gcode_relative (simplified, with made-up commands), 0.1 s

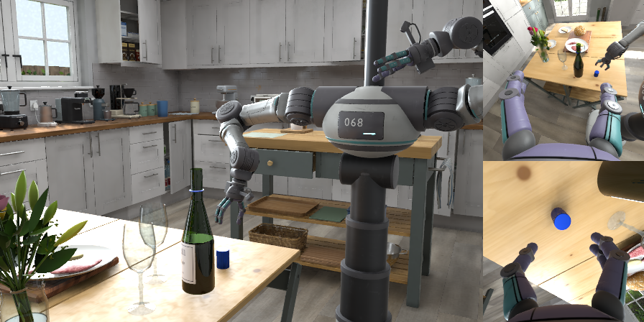R 185 -328 129, 19 -18 -97, 91 -34 24, 61, tips 0 -37 97, 8 36 97, -8 36 97. L 279 73 516, 34 -84 -43, -94 -26 -23, 83, tips 0 50 96, 8 -49 97, -8 -49 97. Camera 1254 276 495, -87 -46 -16, -47 88 0

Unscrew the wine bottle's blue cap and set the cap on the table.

M2
